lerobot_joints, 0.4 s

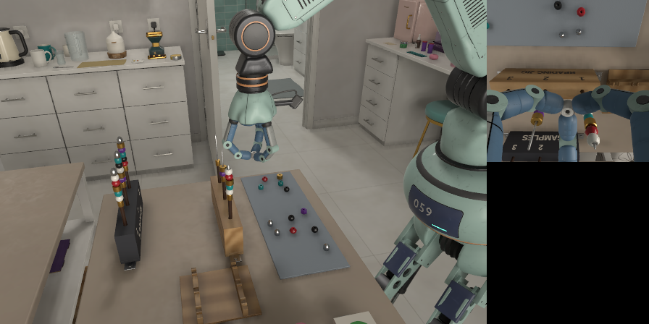R joints 17 21 93 3 57 -62, 478 -145 193, 0 0 -100, 72 69 0, 10, tips 0 -13 132, 11 7 131, -11 6 131. Torso joints 254. Base. Camera 816 456 562, -41 -78 -48, -88 48 -3
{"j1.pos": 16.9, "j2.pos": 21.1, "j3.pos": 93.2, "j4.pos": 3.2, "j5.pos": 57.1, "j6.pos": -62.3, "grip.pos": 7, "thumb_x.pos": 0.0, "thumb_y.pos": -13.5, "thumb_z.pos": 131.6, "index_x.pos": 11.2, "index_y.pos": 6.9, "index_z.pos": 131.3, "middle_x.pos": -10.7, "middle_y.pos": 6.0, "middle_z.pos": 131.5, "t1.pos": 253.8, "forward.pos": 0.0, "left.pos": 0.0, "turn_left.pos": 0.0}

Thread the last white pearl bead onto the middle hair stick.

{"j1.pos": 21.3, "j2.pos": 28.3, "j3.pos": 77.1, "j4.pos": 3.6, "j5.pos": 66.2, "j6.pos": -65.8, "grip.pos": 0, "thumb_x.pos": 0.0, "thumb_y.pos": -8.8, "thumb_z.pos": 129.4, "index_x.pos": 4.8, "index_y.pos": 3.3, "index_z.pos": 127.3, "middle_x.pos": -5.0, "middle_y.pos": 2.6, "middle_z.pos": 127.6, "t1.pos": 253.7, "forward.pos": 0.0, "left.pos": 0.0, "turn_left.pos": 0.0}
